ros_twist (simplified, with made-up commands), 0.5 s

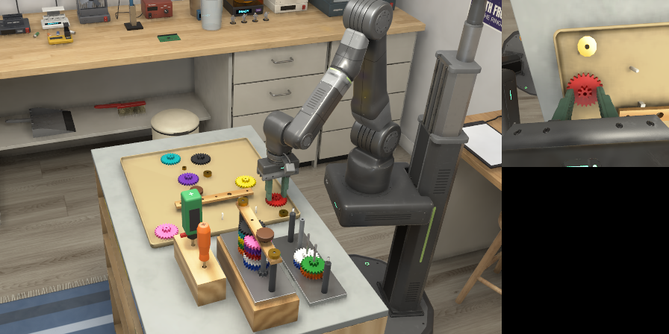R 374 173 29, 0 0 -100, 96 26 0, 36. Base. Camera 657 1629 1084, -12 -83 -55, -99 12 3

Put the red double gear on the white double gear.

twist: {linear: {x: -0.001, y: 0.000, z: -0.002}, angular: {x: 0.00, y: 0.00, z: 0.00}}
gripper: {position: 0.000}
cmd_vel: {linear: {x: 0.000, y: 0.000}, angular: {z: 0.000}}
